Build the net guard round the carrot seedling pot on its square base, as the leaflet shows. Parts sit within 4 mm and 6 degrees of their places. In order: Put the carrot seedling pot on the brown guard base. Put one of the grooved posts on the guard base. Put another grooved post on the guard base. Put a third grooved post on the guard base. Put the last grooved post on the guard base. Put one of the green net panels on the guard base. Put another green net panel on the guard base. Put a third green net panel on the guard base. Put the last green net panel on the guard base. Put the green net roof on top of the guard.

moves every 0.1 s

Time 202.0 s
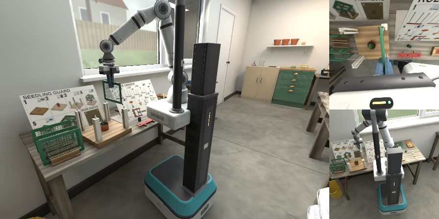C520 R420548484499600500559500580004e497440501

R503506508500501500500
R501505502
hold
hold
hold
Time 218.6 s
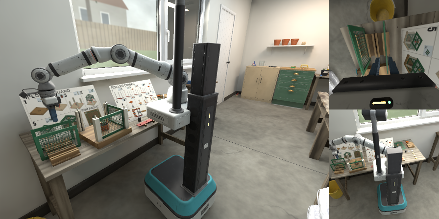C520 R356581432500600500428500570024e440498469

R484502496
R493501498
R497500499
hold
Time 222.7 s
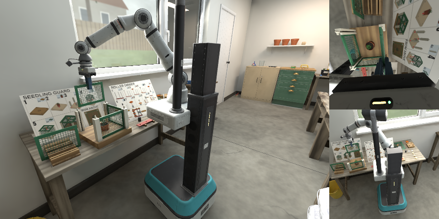C520 R387550480500600500420500560004e470453496

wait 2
R500501500
R499502499
R498504498
R499505499
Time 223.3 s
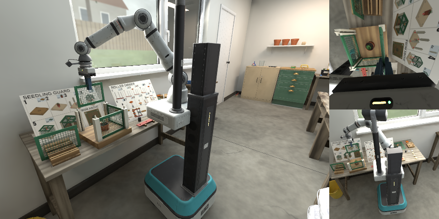C520 R387551480500600500420500560004e470453496

R500505500
R500505500
R500506500
R500506500
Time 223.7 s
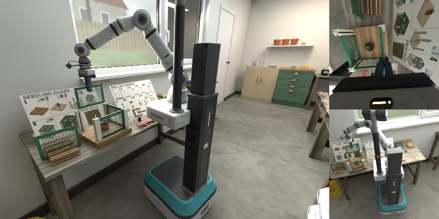C520 R387553480500600500420500560004e469454496

R500505500
R500505500
R500506500
R500505500
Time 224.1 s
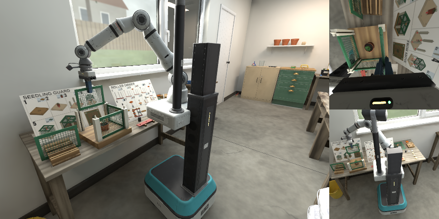C520 R387555480500600500420500560004e468454496

R500503500
hold
hold
hold
R500505500
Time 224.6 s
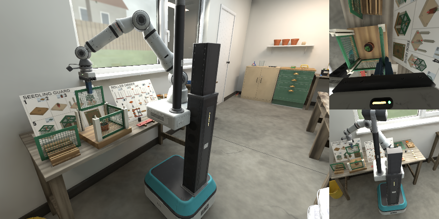C520 R387556480500600500420500560004e468455496

R500513500
R500525500
R500533500
R500539500
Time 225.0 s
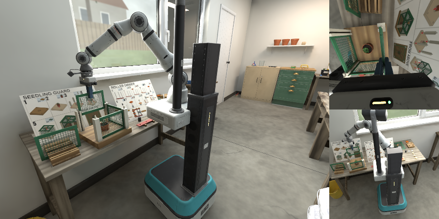C520 R387566480500600500420500560004e464457495

R500540500
R501538500
R500534500
R500527500
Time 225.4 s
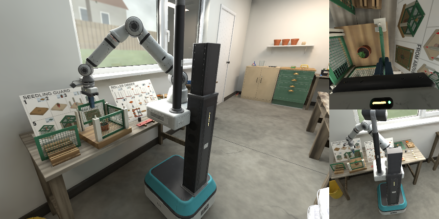C520 R387581480500600500420500560004e457463494

R500521500
R500513500
R500508500
hold
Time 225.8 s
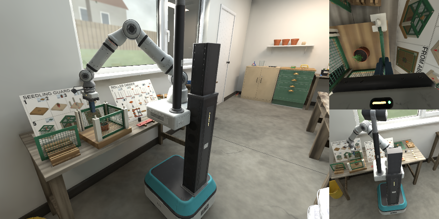C520 R386588480500600500420500560004e454466493

hold
hold
R500500500500500500520
hold
hold
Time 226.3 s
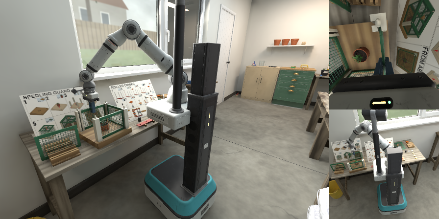C520 R386588480500600500420500560011e454466493

hold
hold
hold
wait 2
R501492500
